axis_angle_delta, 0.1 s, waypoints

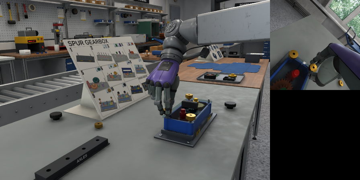R 715 53 927, 0 0 -100, -34 94 0, 17, tips 15 31 122, 24 63 123, 6 63 123, -8 29 64, -17 31 56. Base. Camera 304 483 1137, 77 -59 -25, -62 -79 -2

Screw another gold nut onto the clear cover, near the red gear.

position: 0.1 -0.1 0.0; rotation: 0.00 0.00 -1.00 49.2; gripper: 0.2; thumb: 0.2 1.6 -0.6; index: -0.1 -0.7 -0.2; middle: -0.1 -0.9 -0.4; ring: -0.1 0.0 -0.1; little: 0.2 -0.1 0.2
base: 0.0 0.0 0.0
